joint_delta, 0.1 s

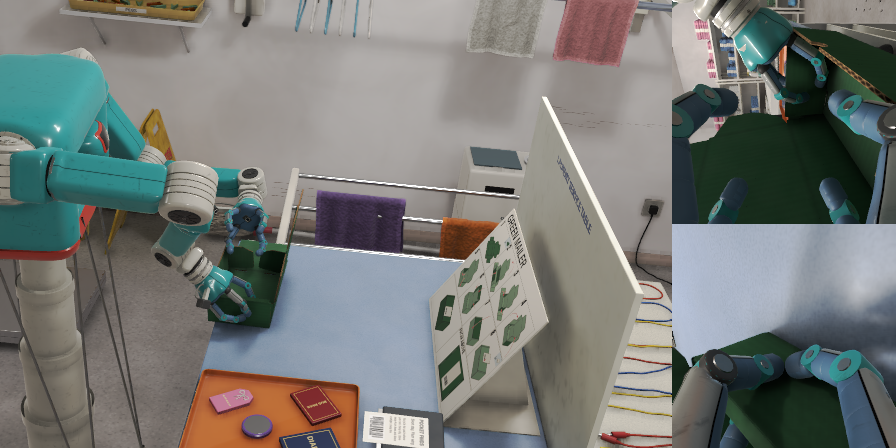R joints 90 25 -125 112 26 -73 6, 453 -134 35, 71 -6 -70, -44 74 -51, 19, tips 0 -10 121, 11 0 121, 0 22 121, -20 0 121. L joints 23 15 -14 80 98 -76 -34, 443 53 105, -4 -98 -17, -70 15 -69, 78, tips 0 45 123, 46 0 123, 0 -46 123, -46 0 123. Torso joints 559. Base. Camera 481 -1591 1087, 9 87 -49, 99 -5 9

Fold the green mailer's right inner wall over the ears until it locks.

R499496504494507499499502t500499499i500500500m500502500r500500500 L497491505469506495443510t500511499i500500500m500500500r500500500 B500500500
